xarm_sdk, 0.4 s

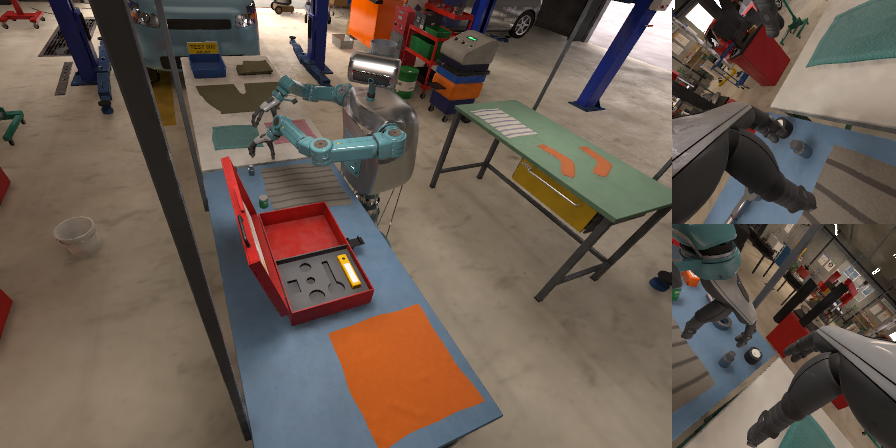R 500 -290 218, 17 5 -98, 95 26 18, 96, tips 15 -12 123, 21 106 124, 4 106 125. L 548 -159 122, 0 0 -100, -87 50 0, 84, tips 15 3 124, 21 -96 126, 4 -96 125. Base. Camera 811 1266 1030, -33 -65 -68, -93 37 9
right.set_servo_cartesian([500.1, -290.2, 218.0, 169.9, 0.0, 105.1])
right.set_gripper_position(850)
right.move_thumb(15.1, -12.1, 123.1)
right.move_index(21.2, 105.7, 124.2)
right.move_middle(4.0, 106.4, 125.3)
left.set_servo_cartesian([548.0, -159.0, 121.9, -179.9, 0.2, -119.9])
left.set_gripper_position(745)
left.move_thumb(14.5, 3.1, 124.3)
left.move_index(21.1, -96.2, 125.6)
left.move_middle(3.8, -95.9, 125.5)
base.move(0.0, 0.0, 0.0)

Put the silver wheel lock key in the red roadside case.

right.set_servo_cartesian([500.1, -289.9, 218.1, 169.8, 0.0, 105.1])
right.move_thumb(15.0, -12.0, 123.1)
right.move_index(21.2, 105.6, 124.3)
right.move_middle(4.0, 106.3, 125.3)
left.set_servo_cartesian([547.8, -158.5, 122.0, -179.9, 0.2, -119.9])
left.set_gripper_position(740)
left.move_thumb(14.6, 3.0, 124.3)
left.move_index(21.0, -95.4, 125.6)
left.move_middle(3.8, -95.6, 125.5)
base.move(10.3, -5.2, 0.0)
